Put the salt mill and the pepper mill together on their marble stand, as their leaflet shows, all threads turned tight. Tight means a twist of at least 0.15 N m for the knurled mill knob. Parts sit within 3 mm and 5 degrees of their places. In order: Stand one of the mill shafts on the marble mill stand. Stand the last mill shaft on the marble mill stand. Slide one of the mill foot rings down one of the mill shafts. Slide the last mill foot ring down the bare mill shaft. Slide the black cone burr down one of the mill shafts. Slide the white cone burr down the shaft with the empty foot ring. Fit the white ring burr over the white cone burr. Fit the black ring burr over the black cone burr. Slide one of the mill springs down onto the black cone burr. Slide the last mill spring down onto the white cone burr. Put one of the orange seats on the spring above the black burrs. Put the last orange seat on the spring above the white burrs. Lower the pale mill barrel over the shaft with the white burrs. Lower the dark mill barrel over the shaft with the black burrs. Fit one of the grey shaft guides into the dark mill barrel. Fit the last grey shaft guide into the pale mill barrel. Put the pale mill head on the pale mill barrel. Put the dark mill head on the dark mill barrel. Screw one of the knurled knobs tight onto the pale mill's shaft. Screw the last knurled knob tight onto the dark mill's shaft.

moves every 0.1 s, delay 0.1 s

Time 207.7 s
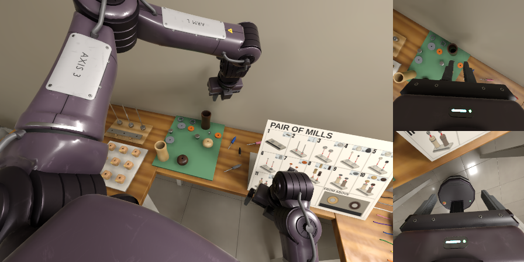C550 R556651288500600500583500445110e549629203 L522616386490589544598500521024e464526334 E533549

L494549502500493500500e512529508
L494550502500493499500e510537509
L494550502501493499500e509541508
L494546502501493500500e510539505
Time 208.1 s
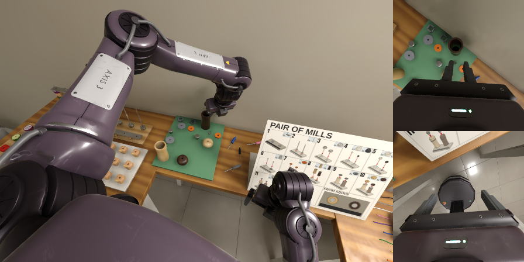C550 R555651288500600500583500445110e549629203 L519638388486589543595500532024e467541337 E533549

L495540501500494500500
L496530500500496500500
L497520500500498500500
L499511500
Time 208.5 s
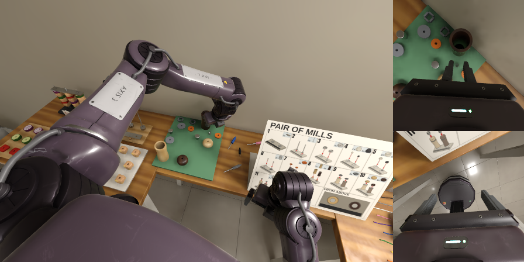C550 R555652288500600500583500445110e549629203 L517653389482589542593500538024e471551338 E533549

L499506499501499500500
hold
hold
hold
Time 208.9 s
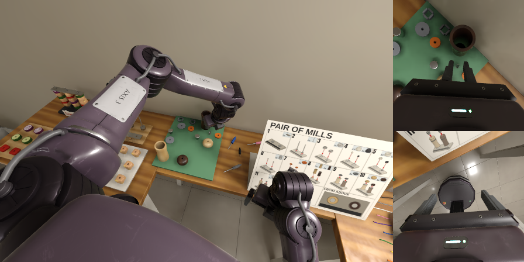C550 R555652288500600500583500445110e549629203 L517655389482589542592500539024e471553338 E533549

hold
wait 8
L499504499
L499510498
L500517498
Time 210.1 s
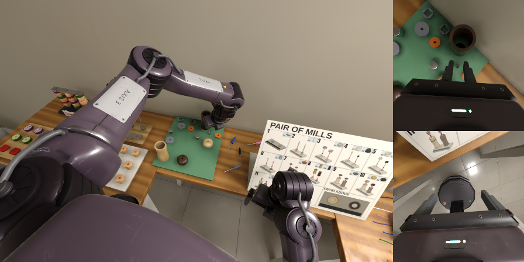C550 R555652288500600500583500445110e549629203 L517657389482589542592500539024e472554338 E533549

L500521498e505519498
L500519498e503518498
L500513499500500499486e504513498
Re500501502 L500507499e503508498
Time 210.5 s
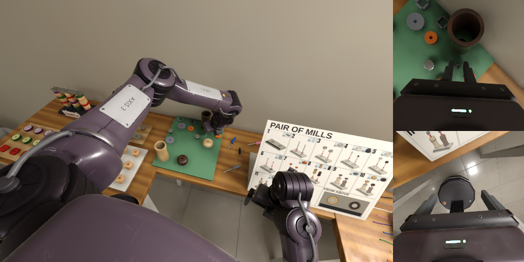C550 R555652288500600500583500445110e549629203 L517666389482589542592500539024e473561337 E533549

L499504498500500500500
hold
L500499499
L500499499
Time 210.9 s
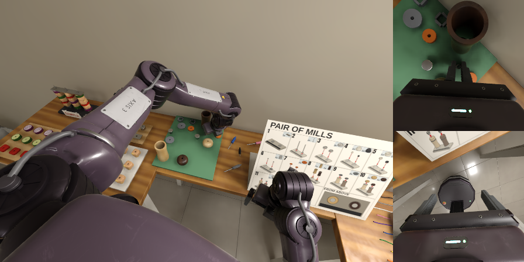C550 R555651288500600500583500445110e549629203 L517666389482589542592500539012e473561337 E533549

hold
L500499499500500500497
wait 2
L500492499
L500483498
L500470497500501500500
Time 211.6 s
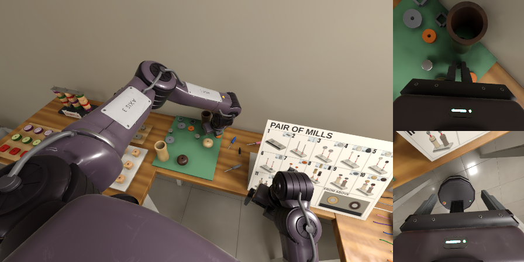C550 R555651288500600500583500445110e549629203 L517664389482589542592500539012e472559337 E533549

L500461496500504500500
L500453493500507500500
L501449490500509500500
L502447490500510500500
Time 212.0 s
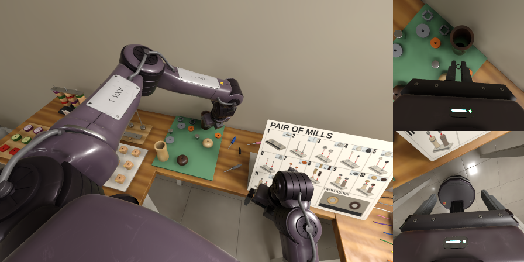C550 R555651288500600500583500445110e549629203 L517647387486589543595500531012e463547339 E533549

L501447490500510501500e483470497
L502447490500510501500e484470495
L502447489500511500500
L502446489500511500500e485471492
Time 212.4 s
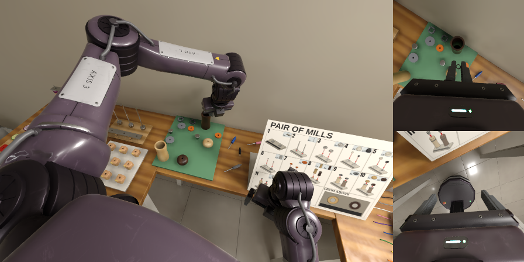C550 R555651288500600500583500445110e549629204 L518623383493589545599500516012e454534337 E533549

L501447489500510500500e489469490
L502451490500509500500e491469488
L501457491500508501500e493471487
L502466493500507501500e496476488
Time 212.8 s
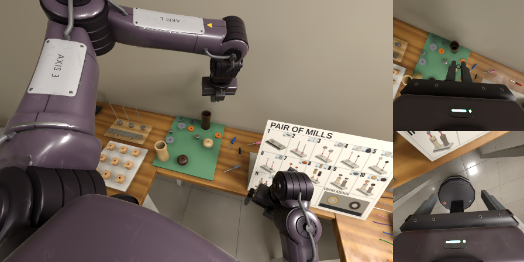C550 R556651288500600500583500445110e549629204 L519601379500589546600499501012e449521332 E533549

L502476494500505500500e499482490
L501485496e500489494
L500491497500501500500
L500496498
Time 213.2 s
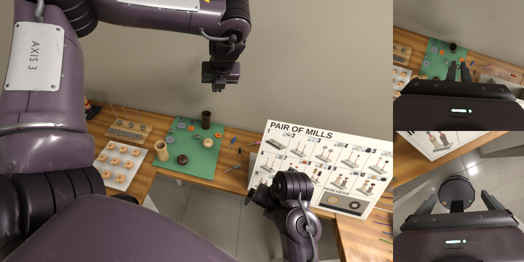C550 R556651288500600500583500445110e549629204 L519592377503589546600500494012e447515329 E533549

hold
hold
hold
B501499498
B502495490
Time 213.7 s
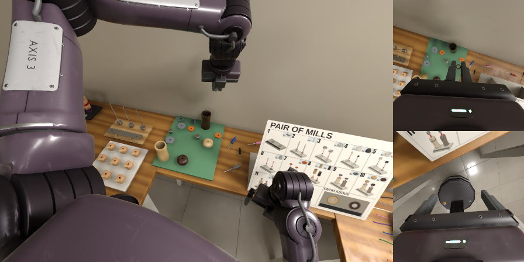C550 R556652288500600500583500445110e550629204 L519592377503589546600500494012e448515329 E533549

B504488479
B506482469
B509477459
B510472450
